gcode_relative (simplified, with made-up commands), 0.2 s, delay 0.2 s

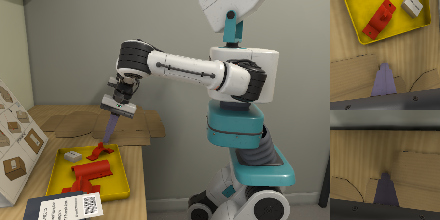R 659 -376 815, 31 6 -95, -93 -18 -32, 0. L 526 78 815, 34 10 -94, 90 26 35, 0. Base. Camera 181 967 1201, 12 -96 -27, -99 -14 3

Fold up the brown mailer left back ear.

T1 G91 G1 X-5.6 Y0.1 Z0.0 A-0.1 B-0.2 C-0.8 S1.2
T2 G91 G1 X-1.8 Y1.2 Z0.1 A-0.4 B0.2 C-0.3 S0.0
